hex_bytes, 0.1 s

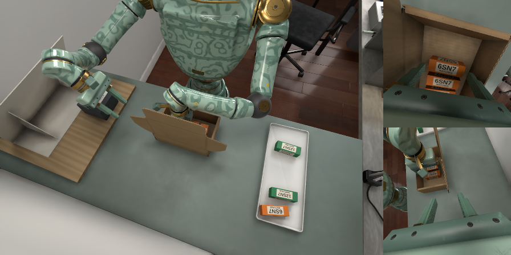R -272 591 362, 54 82 -19, -32 -1 -95, 50. L -67 760 376, 0 100 -1, 34 1 94, 102. Base. Camera 820, -3 90 43, 100 4 0

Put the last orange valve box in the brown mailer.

8008008008008008008B37957FE6EF800800800132800800800
